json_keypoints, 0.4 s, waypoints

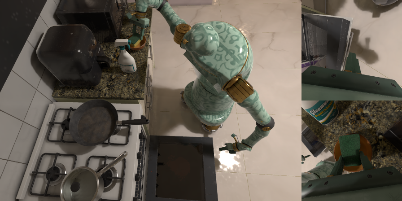R 431 -396 893, 40 18 -90, 40 -92 -1, 46. L 228 399 232, 53 -36 -77, -63 44 -64, 0. Camera 757 436 1715, -17 -43 -89, -85 52 -8
{"right": {"points": [383.0, -418.1, 1000.9, 417.5, -366.0, 893.2, 444.0, -426.6, 892.8]}, "left": {"points": [165.2, 442.4, 324.0, 221.9, 403.0, 225.3, 234.5, 394.2, 238.1]}}

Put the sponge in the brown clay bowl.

{"right": {"points": [381.9, -421.0, 964.1, 417.2, -370.3, 856.4, 442.5, -428.3, 856.0]}, "left": {"points": [165.3, 442.4, 323.6, 222.0, 403.0, 225.0, 234.6, 394.2, 237.8]}}
